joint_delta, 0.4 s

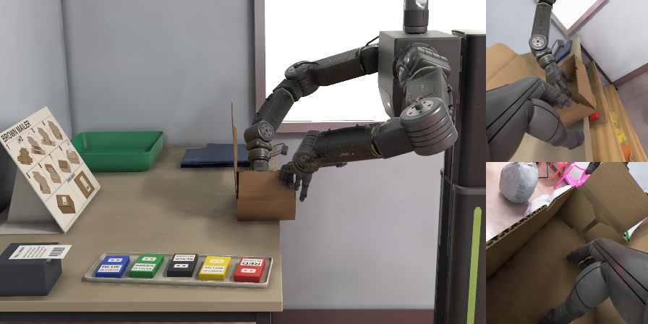R joints 73 30 -108 89 106 -33 -49, 459 -18 812, 1 2 -100, -3 100 2, 81, tips 12 -11 103, 17 87 105, 4 89 104, -11 90 102, -23 87 86. L joints 21 78 -48 123 107 -35 -56, 367 197 903, 8 -24 -97, -28 92 -26, 44, tips 13 -17 105, 17 -71 108, 3 -77 106, -10 -88 102, -23 -87 86. Torso joints 748. Base. Camera 437 1910 1425, 4 -97 -25, -100 -4 -2

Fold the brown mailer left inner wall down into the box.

R492492496485500498496500t501502501i500501500m499499502r500500500l500501499 L394532543416734503215530t499523500i500486497m500495500r500508501l500504501 T499 B500500500
